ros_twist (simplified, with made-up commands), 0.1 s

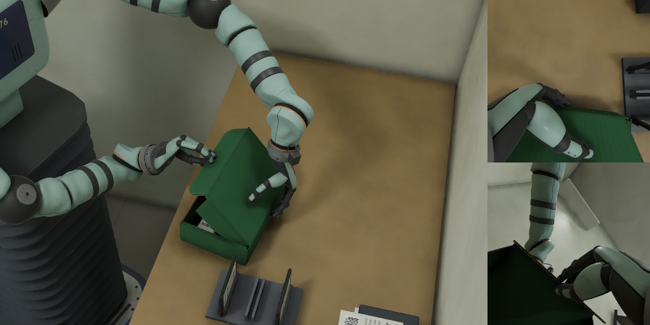R 438 171 154, 96 22 -15, 15 2 99, 3, tips 13 30 105, 19 45 106, 4 47 104. L 565 179 82, -27 -76 -60, -40 -48 78, 71, tips 12 2 104, 18 -80 106, 5 -83 105. Base. Camera 1003 -580 1211, -36 56 -75, 84 54 0

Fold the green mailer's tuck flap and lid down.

right_twist: {linear: {x: -0.012, y: 0.001, z: -0.020}, angular: {x: -0.04, y: 0.24, z: 0.04}}
right_gripper: {position: 0.000}
right_thumb: {thumb_x: 0.000, thumb_y: 0.000, thumb_z: 0.000}
right_index: {index_x: 0.000, index_y: 0.000, index_z: 0.000}
right_middle: {middle_x: 0.000, middle_y: 0.000, middle_z: 0.000}
left_twist: {linear: {x: -0.006, y: 0.001, z: -0.003}, angular: {x: 0.03, y: -0.04, z: -0.07}}
left_gripper: {position: 0.068}
left_thumb: {thumb_x: 0.000, thumb_y: 0.000, thumb_z: 0.000}
left_index: {index_x: 0.000, index_y: 0.000, index_z: 0.000}
left_middle: {middle_x: 0.000, middle_y: 0.000, middle_z: 0.000}
cmd_vel: {linear: {x: 0.000, y: 0.000}, angular: {z: 0.00}}
